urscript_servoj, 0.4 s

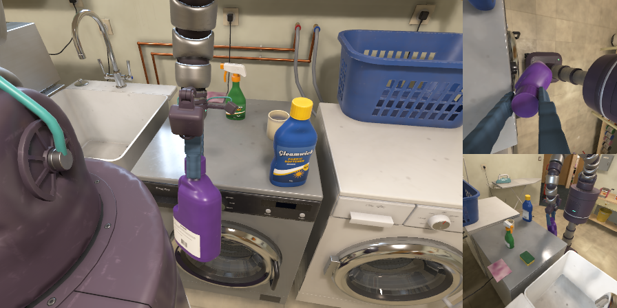R joints -15 17 28 25 -55 18 -79, 385 -44 950, -35 -1 -94, -92 -15 35, 57. Torso joints 385. Camera -53 -215 1397, 76 12 -64, 16 -99 -1
servoj([-0.2681, 0.2951, 0.4890, 0.4314, -0.9581, 0.3141, -1.3717])
rq_move(130)
set_torso([0.385])

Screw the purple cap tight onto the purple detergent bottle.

servoj([-0.4059, 0.3179, 0.5241, 0.3634, -0.8180, 0.3722, -1.5224])
rq_move(152)
